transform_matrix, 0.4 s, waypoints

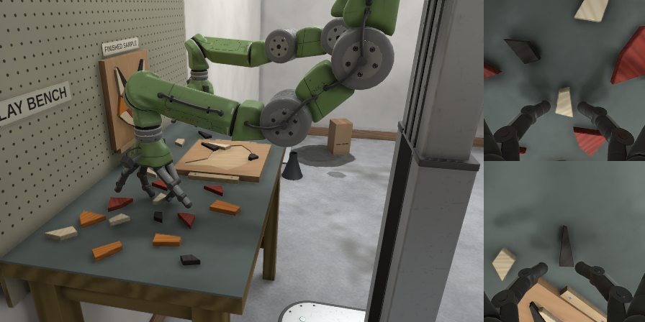R 565 -323 56, 0 0 -100, -68 -73 0, 126, tips 18 -99 131, 18 104 128, -18 21 146, -18 -29 147. L 512 183 20, 0 0 -100, 98 -22 0, 126, tips 18 96 133, 18 -105 126, -18 -25 147, -18 25 147. Base. Camera 142 895 449, 20 -90 -39, -98 -22 0
right matrix: 0.731 -0.682 -0.002 0.565 -0.682 -0.731 0.001 -0.323 -0.002 0.000 -1.000 0.056; gripper: 0.126; thumb: 0.018 -0.099 0.131; index: 0.018 0.104 0.128; middle: -0.018 0.021 0.146; ring: -0.018 -0.029 0.147
left matrix: 0.218 0.976 -0.003 0.512 0.976 -0.218 -0.002 0.183 -0.003 -0.002 -1.000 0.020; gripper: 0.126; thumb: 0.018 0.096 0.133; index: 0.018 -0.105 0.126; middle: -0.018 -0.025 0.147; ring: -0.018 0.025 0.147
base: 0.000 0.000 0.000

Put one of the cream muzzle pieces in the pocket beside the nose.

right matrix: 0.727 -0.686 0.000 0.564 -0.686 -0.727 -0.001 -0.324 0.000 0.000 -1.000 0.056; index: 0.018 0.103 0.128; ring: -0.018 -0.030 0.147
left matrix: 0.218 0.976 0.001 0.511 0.976 -0.218 -0.002 0.183 -0.002 0.002 -1.000 0.017; thumb: 0.018 0.100 0.130; index: 0.018 -0.103 0.128
